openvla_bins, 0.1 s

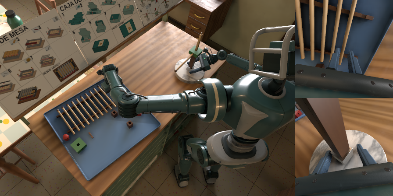R 280 -200 1397, -87 31 38, -7 -84 53, 67. L -197 -25 1245, -3 54 84, 77 -52 36, 22. Base. Camera 1916, 4 -54 -84

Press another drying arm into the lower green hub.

128 128 128 128 128 128 154 126 130 134 128 128 128 50 128 128 128
